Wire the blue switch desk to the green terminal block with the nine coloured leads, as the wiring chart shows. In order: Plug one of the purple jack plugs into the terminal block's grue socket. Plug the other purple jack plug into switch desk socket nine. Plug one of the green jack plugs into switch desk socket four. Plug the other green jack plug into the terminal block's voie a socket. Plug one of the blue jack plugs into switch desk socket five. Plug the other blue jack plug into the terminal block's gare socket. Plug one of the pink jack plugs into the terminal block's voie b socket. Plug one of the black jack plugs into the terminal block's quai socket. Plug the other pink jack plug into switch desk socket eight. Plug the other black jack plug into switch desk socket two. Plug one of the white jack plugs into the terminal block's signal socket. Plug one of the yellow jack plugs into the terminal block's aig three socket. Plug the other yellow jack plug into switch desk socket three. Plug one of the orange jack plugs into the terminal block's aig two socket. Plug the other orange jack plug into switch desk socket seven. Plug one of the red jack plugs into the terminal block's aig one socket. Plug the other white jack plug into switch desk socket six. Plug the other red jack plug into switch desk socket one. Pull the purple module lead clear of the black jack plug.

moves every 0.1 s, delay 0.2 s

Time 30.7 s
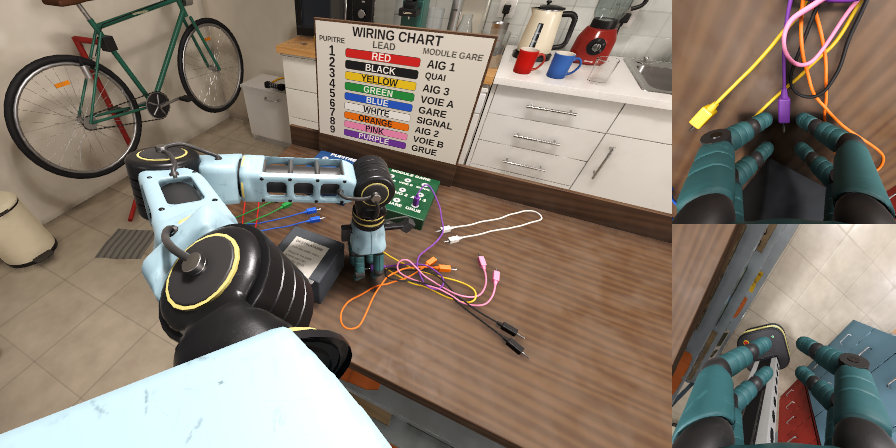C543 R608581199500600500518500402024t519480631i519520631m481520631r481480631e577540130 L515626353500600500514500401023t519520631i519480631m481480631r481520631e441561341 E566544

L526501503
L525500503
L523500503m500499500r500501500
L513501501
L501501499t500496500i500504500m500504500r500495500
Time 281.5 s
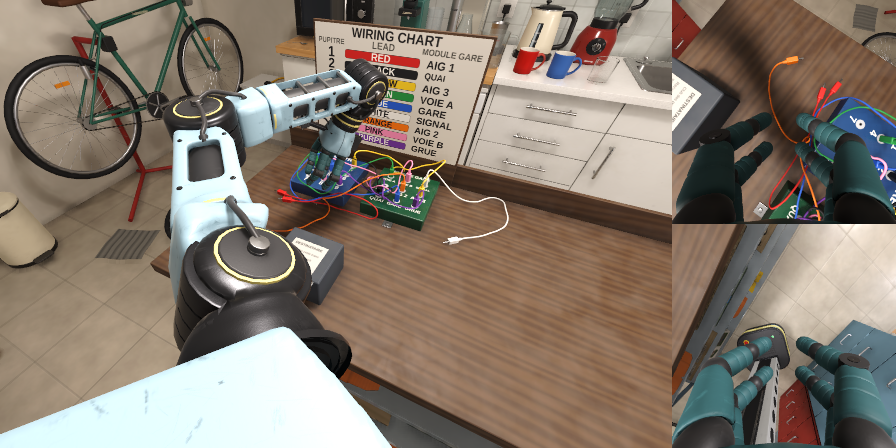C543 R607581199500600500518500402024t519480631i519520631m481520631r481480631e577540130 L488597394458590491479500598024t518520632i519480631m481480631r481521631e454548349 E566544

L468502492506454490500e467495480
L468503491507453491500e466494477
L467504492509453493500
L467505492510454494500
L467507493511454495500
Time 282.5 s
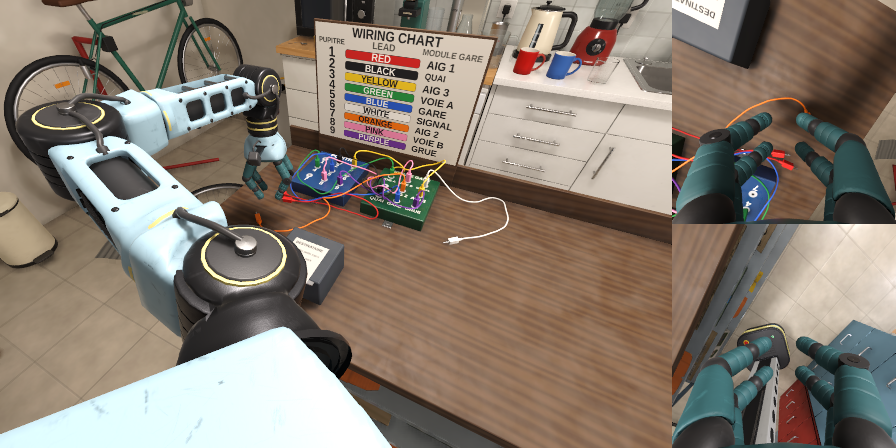C543 R608581199500600500518500402024t519480631i519520631m481520631r481480631e577540130 L461603389499600490400499499024t518520632i519480631m481480631r481521631e428542328 E566544

L482529498505478501500
L489527499503488501500
L495519499
L498510499
L499504499
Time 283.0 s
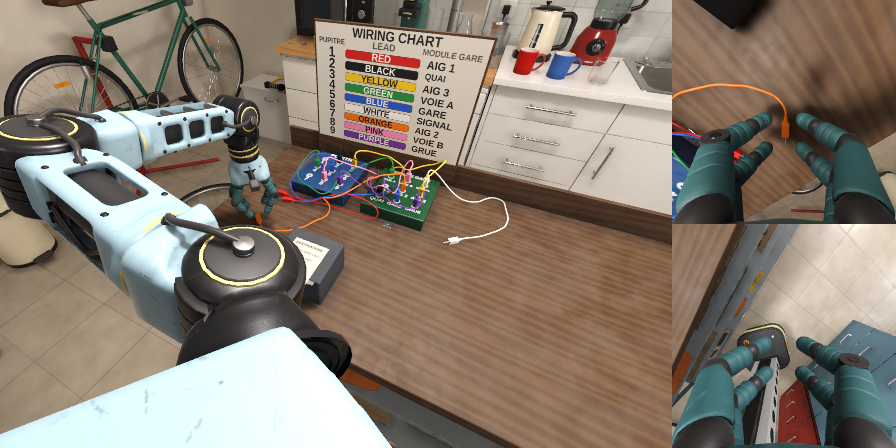C543 R608581199500600500518500402024t519480631i519520631m481520631r481480631e577540130 L453615389500600499407500462024t518520632i519480631m481480631r481521631e423543321 E566544

hold
hold
hold
L500506498500499500500
L499514498
L499519498500498500500e501507503
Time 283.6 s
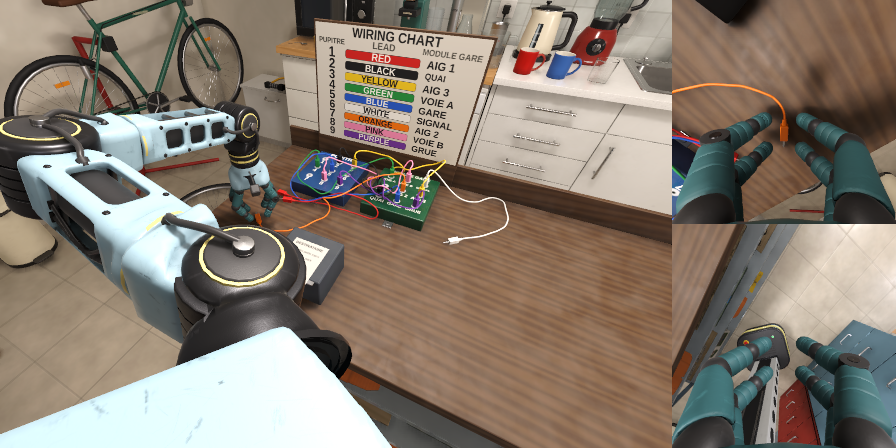C543 R608581199500600500518500402024t519480631i519520631m481520631r481480631e577540130 L452617389500600500408500462024t518520632i519480631m481480631r481521631e423543321 E566544

L499519498
L500517499
L500514499t500494500i500505500m500505500r500494500
L500510499
Lt500494500i500505500m500505500r500494500
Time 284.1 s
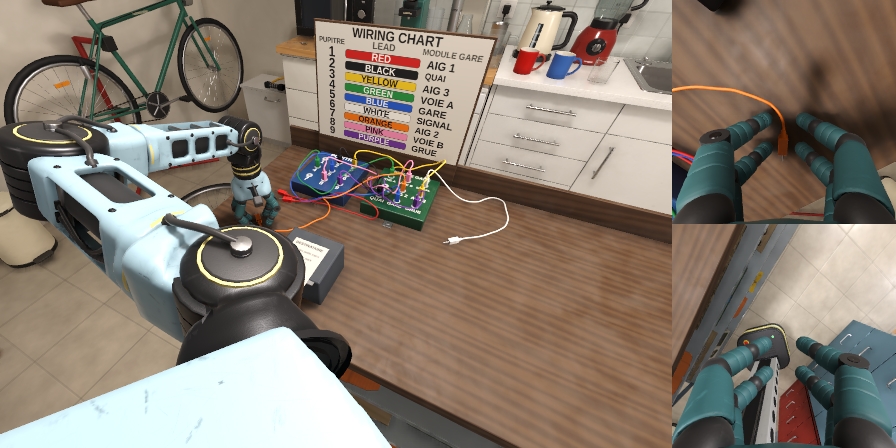C543 R608581199500600500518500402024t519480631i519520631m481520631r481480631e577540130 L452624389500600499408500460024t518520632i519480631m481480631r481521631e423545322 E566544

L499502499t500494500i500505500m500505500r500494500
Lt500494500i500505500m500505500r500494500
L500501499t500494500i500505500m500505500r500494500
Lt500494500i500505500m500501500r500499500
L500502500t500494499i500505500
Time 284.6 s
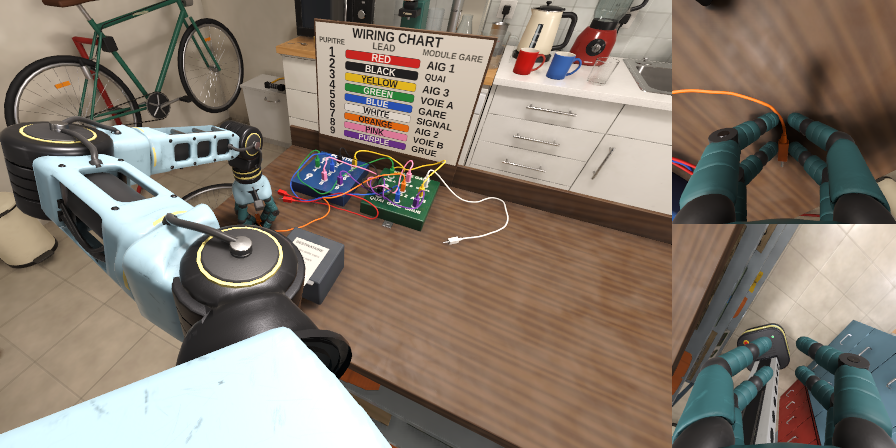C543 R608581199500600500518500402024t519480631i519520631m481520631r481480631e577540130 L452626389500600500408500460007t518510632i519488631m481486632r481512632e423545323 E566544

L500503500t500494499i500505500
Lt500494499i500506499
L500504499i500506499
Li500507499
hold
Li500508499r500499499
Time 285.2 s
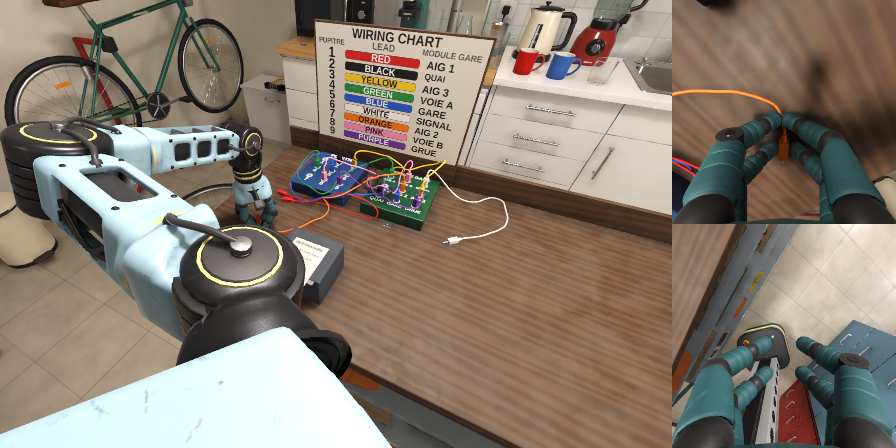C543 R608581199500600500518500402024t519480631i519520631m481520631r481480631e577540131 L452626389500600500408500460000t518505632i519491632m481486632r481513632e423545323 E566544

L500504499501500500500i500508499
L499502499502500501500t500488494i500516492m500515494r500485494
L499499499t500479488i500529482m500528485r500472485
L499487500500501501500t500473482i500538471m500537476r500463476
L499473501498504500500i500537472m500536476e498496496
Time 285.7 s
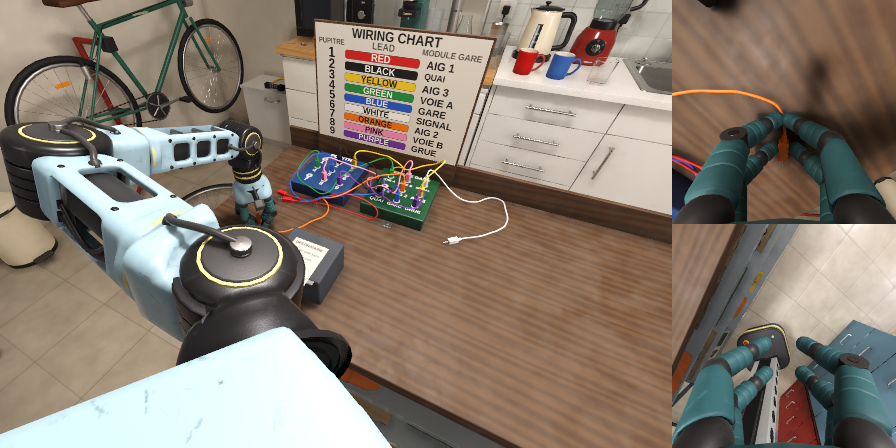C543 R608582199500600500518500402024t519480631i519520631m481520631r481480631e577540131 L452626389500600500408500460000t518505632i519493633m481487631r481512631e423545323 E566544

L500460501495516499500r500465476e500496499
L501454502493530498500e503497504
L502454504491540498500e508496511
L503458507490546499500e513496518
L505463509489548501500e517498522
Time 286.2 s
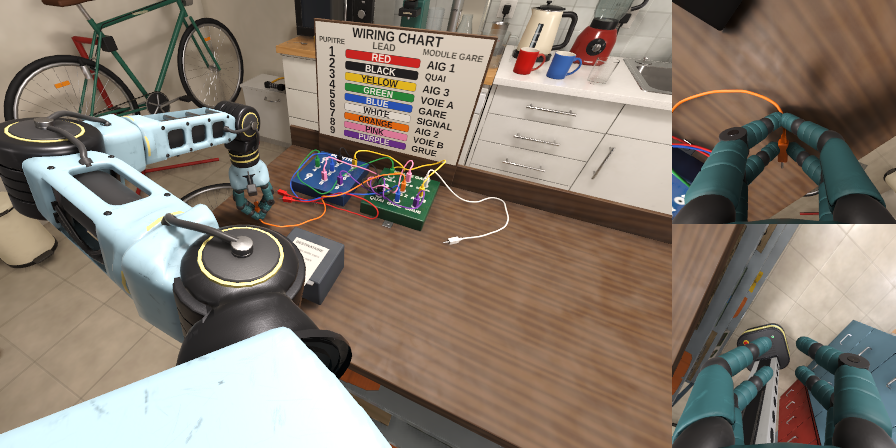C543 R608581199500600500518500402024t519480631i519520631m481520631r481480631e577540130 L452615389500600497403499475000t518503631i519493632m481488631r481510631e423544322 E566544

L507467510490549502500
L510471512490549504500
L512475513490549505500
L514478515491548507500t501476484
L516481516492548508500
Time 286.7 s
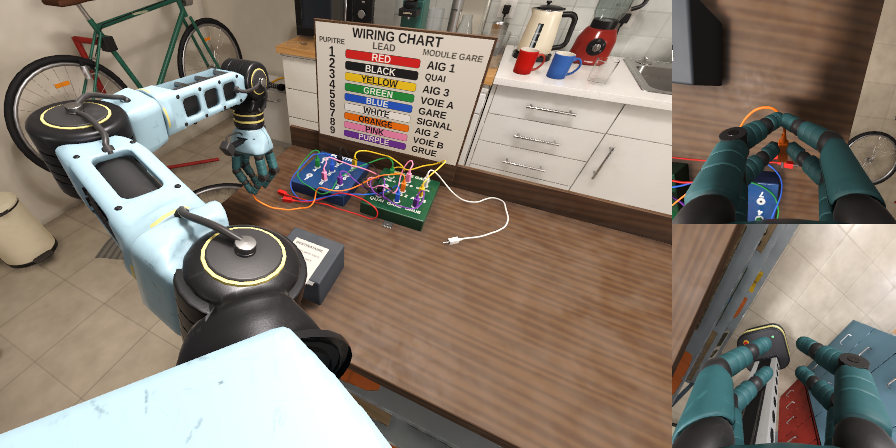C543 R608581199500600500519500402024t519480631i519520631m481520631r481480631e577540130 L454600393493598484409500541000t518503631i519493632m481488631r481510631e430542331 E566544

L518483516494549509500
L519485516495549510500
L521488517497549510500
L522490517498549510500
L523492517500549511500
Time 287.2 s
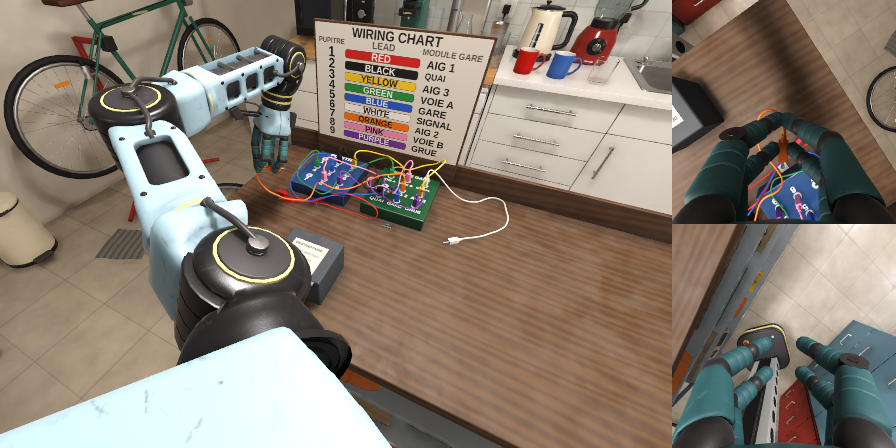C543 R608581199500600500519500402024t519480631i519520631m481520631r481480631e577540130 L461591400470594486458500591000t519503631i519493632m481488631r481510631e440542340 E566544

L523493517501548511500
L524495517503548511500
L524496517504548510500
L524497517505549509500
L524498516506549508500
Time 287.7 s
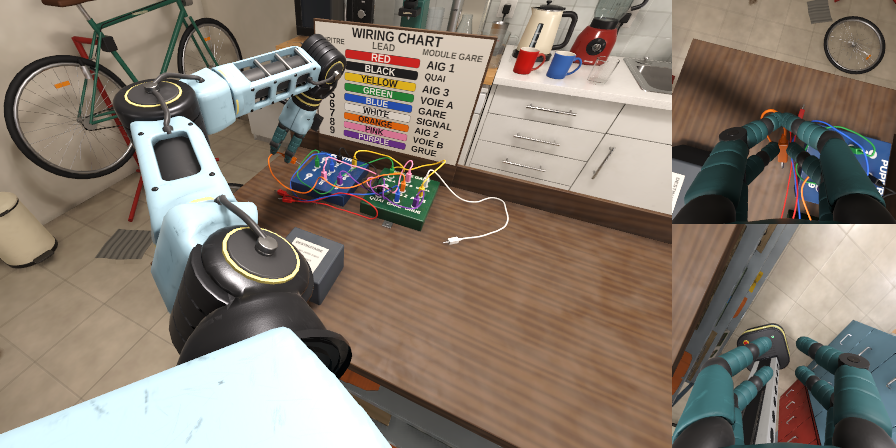C543 R608581199500600500518500402024t519480631i519520631m481520631r481480631e577540130 L470588408455588513528500596000t519503631i519493632m481488631r481510631e445542343 E566544

L524499516508548507500
L523499517509548506500e483491486
L522500518510548504500e481492484
L521500519510549503500
L519502521510549501500
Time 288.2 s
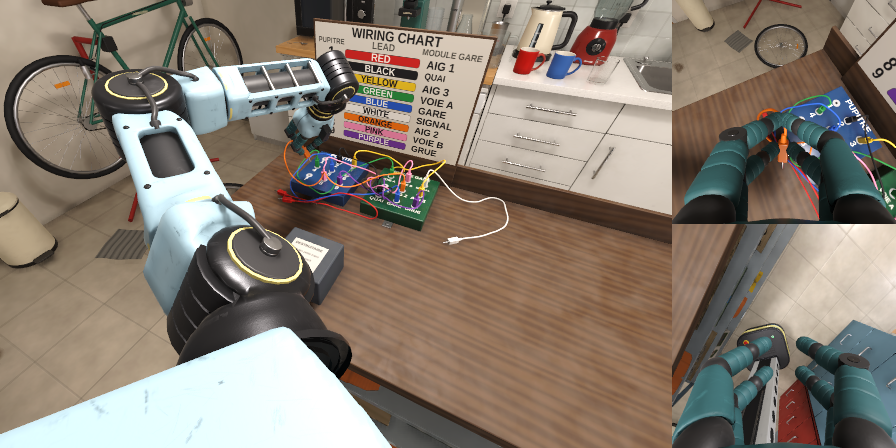C543 R608581199500600500518500402024t519480631i519520631m481520631r481480631e577540130 L481588417467580550584501555000t519503631i519493632m481488631r481510631e441538340 E566544

L517503522510549500500
L512507524510549498500
L506511525510548497500e490503491
L497515523510543495500e491514495
L487517521509537494500
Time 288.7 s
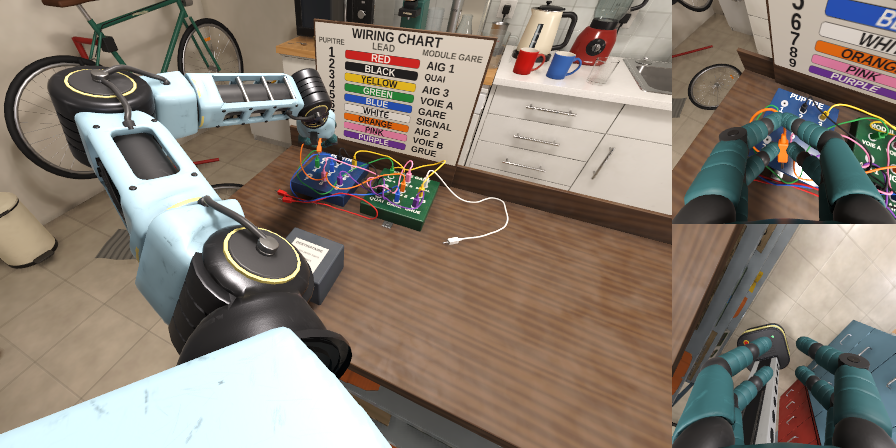C543 R608582199500600500518500402024t519480631i519520631m481520631r481480631e577540130 L490590427509572569599501487000t519503631i519493632m481488631r481510631e434535334 E566544

L482521517509531494500
L481528513507524495500
L486533508505518497500
L492531504
L496524501502505499500
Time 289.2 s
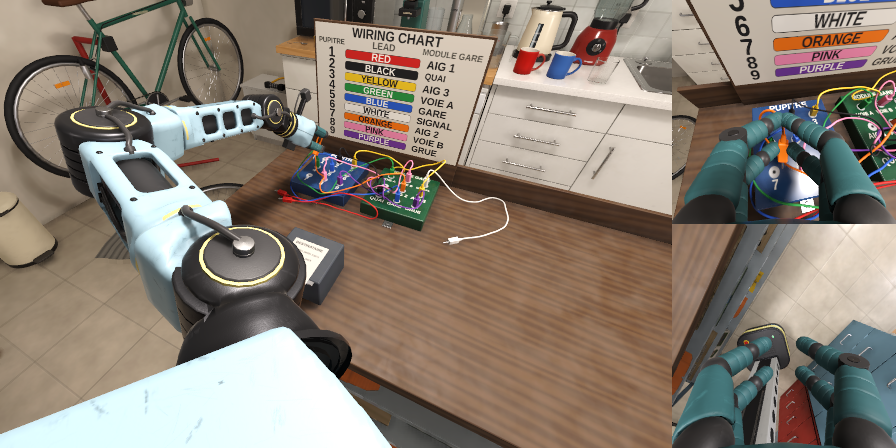C543 R608581199500600500518500402024t519480631i519520631m481520631r481480631e577540130 L488598435549562561578499438000t519503631i519493632m481488631r481510631e431548333 E566544

L498515499
L499507499
L499502499
hold
hold
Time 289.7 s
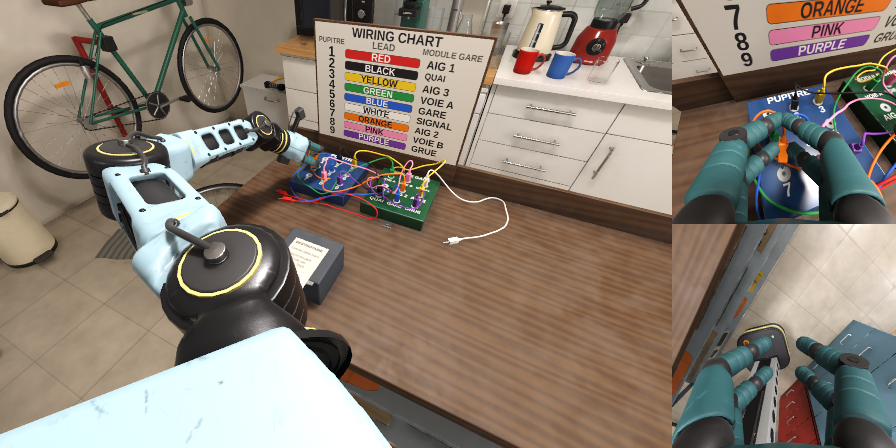C543 R608581199500600500519500402024t519480631i519520631m481520631r481480631e577540130 L486608436556560558572500431000t519503631i519493632m481488631r481510631e432556334 E566544

hold
L497498495
L495498491
L494499490
L495501492
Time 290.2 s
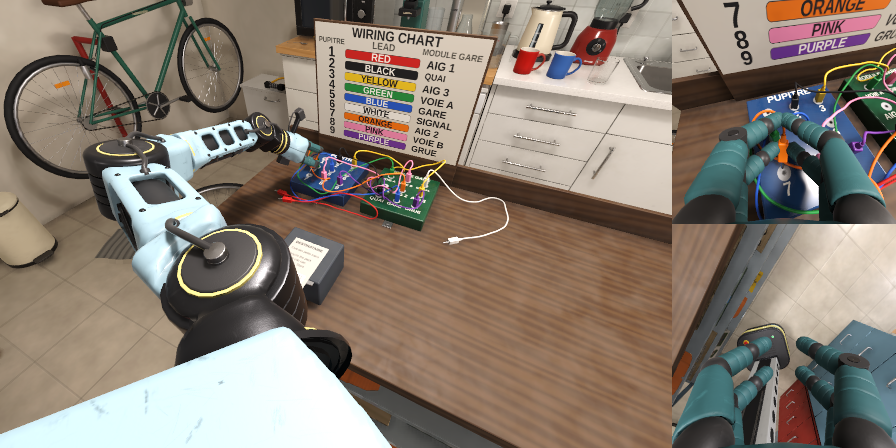C543 R608581199500600500518500402024t519480631i519520631m481520631r481480631e577540130 L486608436555560558572500431000t519503631i519493632m481488631r481510631e432556334 E566544

L496503495
L498503497
hold
hold
hold
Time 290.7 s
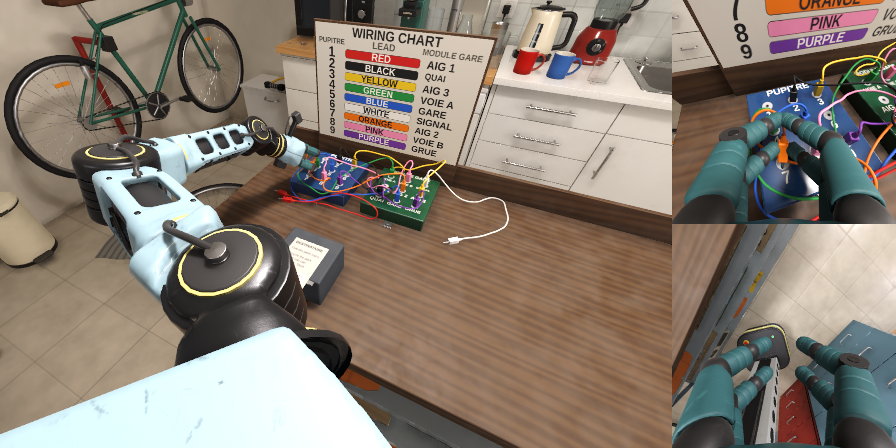C543 R608581199500600500518500402024t519480631i519520631m481520631r481480631e577540130 L484609434555560558572500431000t519503631i519493632m481488631r481510631e430556332 E566544

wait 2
L498486497
L495471494
L489452488499500501500
L484437482498500503500
L478429476496500505500
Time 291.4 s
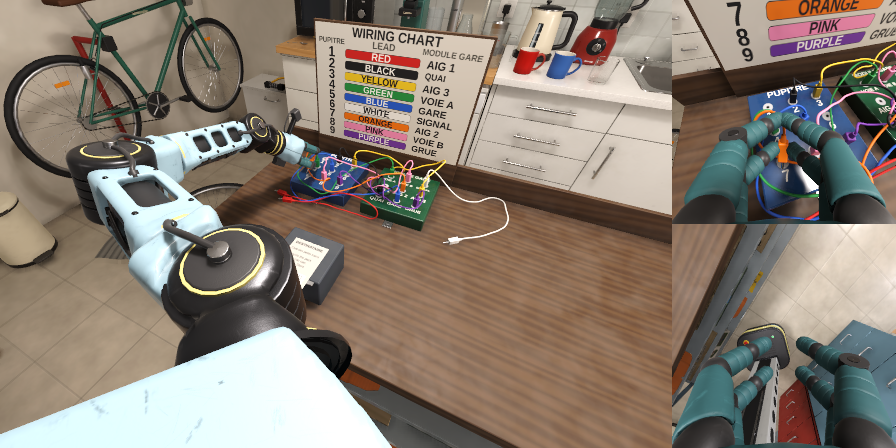C543 R608581199500600500518500402024t519480631i519520631m481520631r481480631e577540130 L483606433555560558572500431000t519503631i519493632m481488631r481510631e429554330 E566544

L474426471494500506500e485470475
L471427468492500507500e488471475
L467430465492500507500
L466436463492501507500
L466443463493501506500
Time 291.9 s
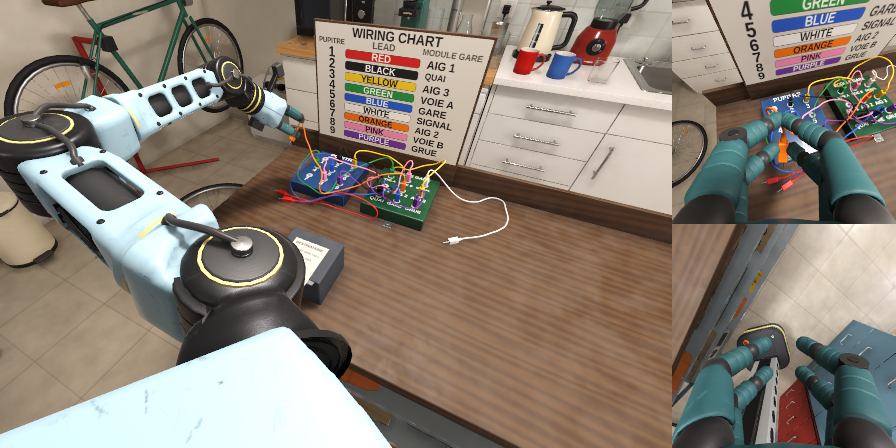C543 R608581199500600500518500402024t519480631i519520631m481520631r481480631e577540130 L474578424551567554573501431000t519503631i519493632m481488631r481510631e423541321 E566544

L471454467494501505500
L476466473e495492484
L485479483e496499491
L492490491
L496496497499500500500
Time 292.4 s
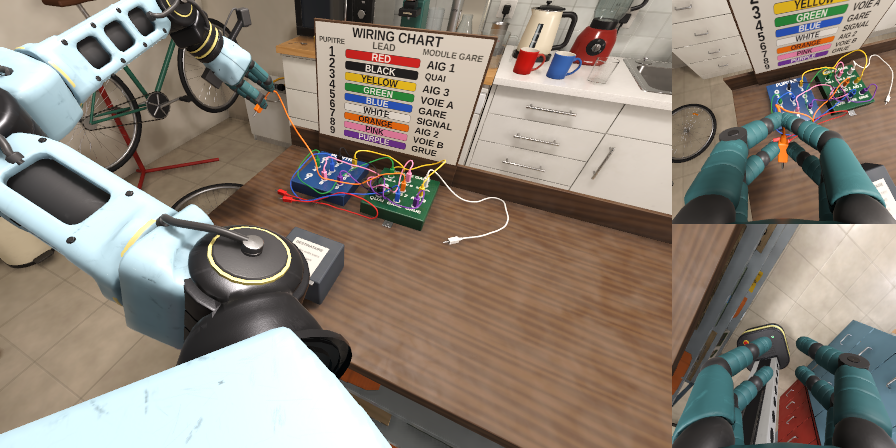C543 R608581199500600500518500402024t519480631i519520631m481520631r481480631e577540130 L461556410545576548573501431000t519503631i519493632m481488631r481510631e420532311 E566544

hold
Li500536472
Lt500482488i500529479m500529483r500472483
L502501498t500488493i500520487m500521490r500480490
L511508499t500495497i500510494m500511496r500489496e498512502
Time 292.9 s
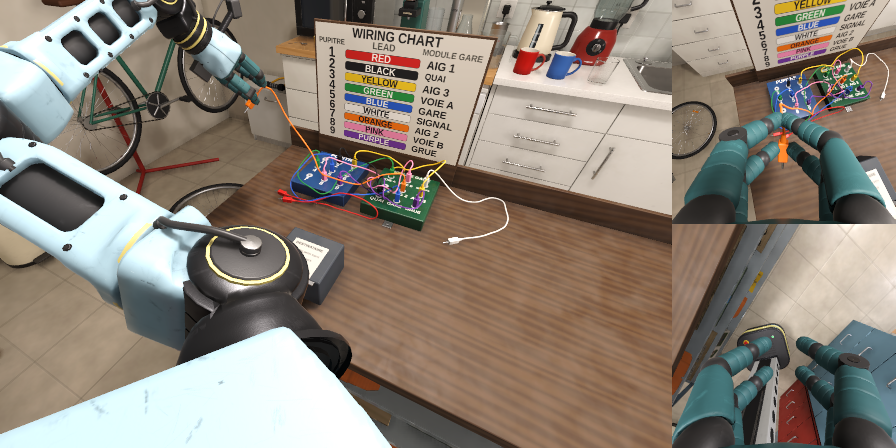C543 R608581199500600500518500402024t519480631i519520631m481520631r481480631e577540130 L459554408544576547573500431000t519503631i519493632m481488631r481510631e419533310 E566544

L522517500501500499500t500499499i500504497m500505498r500495498e498516505
L537528502503500497500t500499499
L549538504504500496500i500504498
L556544507506500495500
L558548511506501494500t500498499
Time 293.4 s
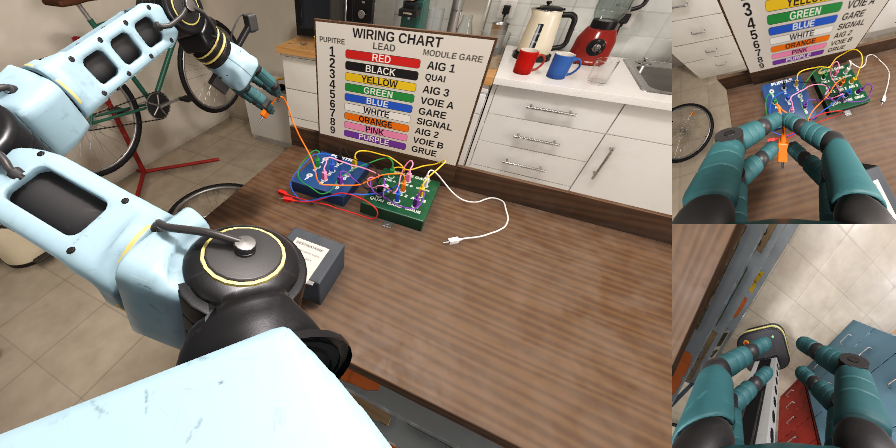C543 R608581199500600500518500402024t519480631i519520631m481520631r481480631e577540130 L466559408545575548573500431000t519504631i519492631m481487632r481511631e419537311 E566544

L555549520507501493500
L549549531507500493500
L535547545507500493500t500493496i500512494m500514494r500487494
L519545553507500494500t500484491i500525485m500527486r500474486
L497544550t500477484i500535474m500537475r500464475
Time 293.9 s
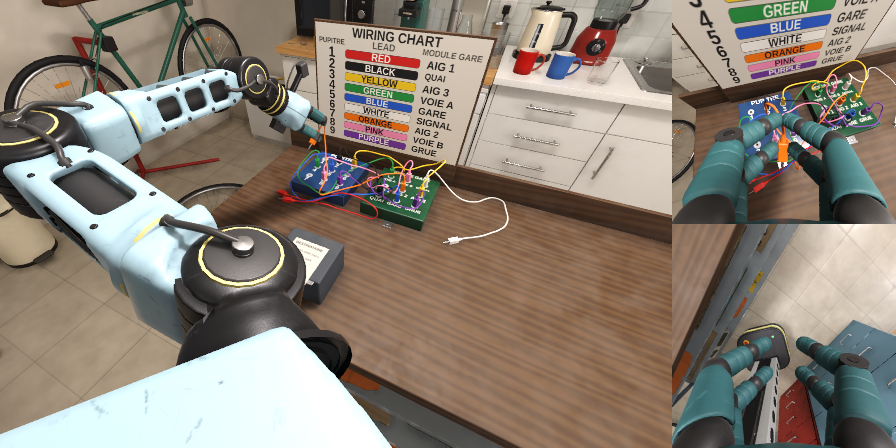C543 R608581199500600500518500402024t519480631i519520631m481520631r481480631e577540130 L491580417552566554572500431000t519504630i519492631m481487632r481511631e422541320 E566544

L480544541504499498500t500477486i500535475m500536476r500465476
L475543527503499499500
L478540515i500535475
L486533507t500477486i500536475
L492525503
